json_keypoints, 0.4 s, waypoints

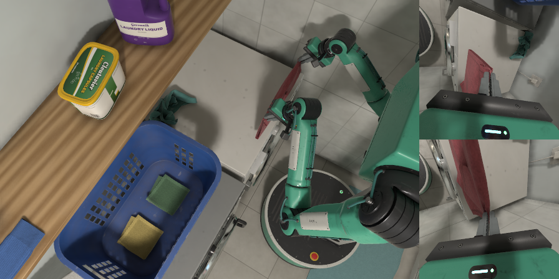R 436 -325 266, 50 -2 -87, 87 -2 50, 4. L 445 -29 267, 51 -2 -86, 86 -2 51, 3. Base. Camera 362 536 1403, 19 -31 -93, -87 -49 -2
{"right": {"points": [375.9, -323.1, 370.2, 425.3, -325.2, 260.3, 446.2, -325.7, 272.3]}, "left": {"points": [383.4, -26.7, 369.6, 454.7, -29.2, 272.5, 434.8, -28.8, 260.6]}, "base": [0.0, 0.0, 0.000]}

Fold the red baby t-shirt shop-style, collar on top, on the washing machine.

{"right": {"points": [407.8, -324.4, 351.8, 452.7, -326.8, 239.8, 475.6, -327.3, 252.0]}, "left": {"points": [416.5, -27.8, 351.4, 484.0, -29.9, 251.6, 465.0, -29.5, 241.1]}}
